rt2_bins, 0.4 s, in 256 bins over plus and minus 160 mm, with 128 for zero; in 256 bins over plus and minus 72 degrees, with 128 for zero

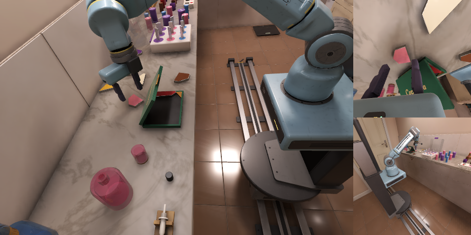R 620 142 934, -9 9 -99, -63 -78 -1, 50. Base. Camera 432 563 1261, 14 -66 -74, -99 -8 -12

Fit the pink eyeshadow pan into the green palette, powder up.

0 129 133 116 128 128 128 90 128 128 128
